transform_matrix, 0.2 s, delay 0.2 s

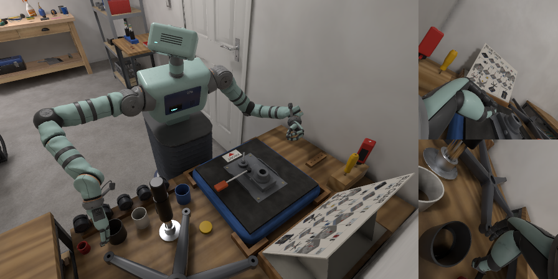R 506 -499 98, -2 -33 -94, 99 14 -7, 48, tips 13 9 104, 18 69 106, 3 69 105. L 515 359 188, 16 -98 -9, -99 -16 1, 0, tips 11 -33 103, 18 -39 105, 3 -41 105. Base. Camera 1040 -335 839, -68 36 -64, 49 87 -3
right matrix: -0.156 0.987 -0.022 0.506 0.934 0.140 -0.328 -0.499 -0.321 -0.072 -0.944 0.098; gripper: 0.048; thumb: 0.013 0.009 0.104; index: 0.018 0.069 0.106; middle: 0.003 0.069 0.105
left matrix: 0.020 -0.986 0.164 0.515 -0.083 -0.165 -0.983 0.359 0.996 0.006 -0.085 0.188; gripper: 0.000; thumb: 0.011 -0.033 0.103; index: 0.018 -0.039 0.105; middle: 0.003 -0.041 0.105
base: 0.000 0.000 0.000

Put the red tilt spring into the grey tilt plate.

right matrix: 0.133 0.988 -0.075 0.502 0.929 -0.151 -0.337 -0.540 -0.345 -0.025 -0.938 0.078; gripper: 0.047; thumb: 0.012 0.009 0.104; index: 0.017 0.069 0.106
left matrix: 0.020 -0.986 0.164 0.515 -0.082 -0.165 -0.983 0.359 0.996 0.006 -0.084 0.187; thumb: 0.011 -0.035 0.103; index: 0.019 -0.041 0.105; middle: 0.003 -0.040 0.105
